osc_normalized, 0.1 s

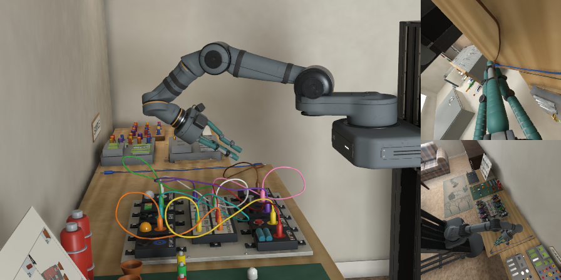R 422 -221 63, -80 -11 -58, 58 8 -81, 18. Camera 596 1640 515, -5 -98 -21, -100 6 -3

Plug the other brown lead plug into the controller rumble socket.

[-0.052, -0.044, -0.022, 0.000, 0.001, 0.056, 0.74]
